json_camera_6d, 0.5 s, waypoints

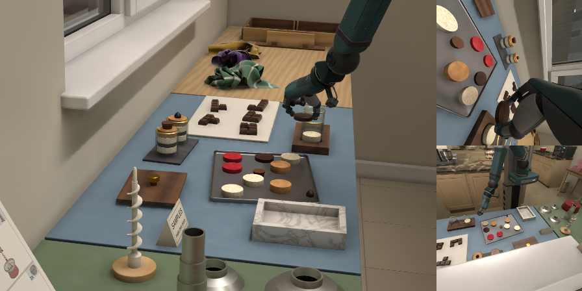R 217 -81 1865, 19 61 77, -92 -16 36, 28, tips 15 17 125, 15 76 125, 6 44 67. Camera 1439, 4 -94 -33
{"arm": {"position": [0.217, -0.081, 1.865], "rotation": [-0.346, 0.773, -0.532, -0.919, -0.165, 0.358], "gripper": 0.028, "thumb": [0.015, 0.017, 0.125], "index": [0.015, 0.076, 0.125], "middle": [0.006, 0.044, 0.067]}}

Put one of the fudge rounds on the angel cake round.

{"arm": {"position": [0.257, -0.097, 1.977], "rotation": [-0.441, 0.758, -0.481, -0.861, -0.204, 0.467], "gripper": 0.013, "thumb": [0.015, 0.022, 0.124], "index": [0.015, 0.071, 0.125], "middle": [0.006, 0.044, 0.067]}}
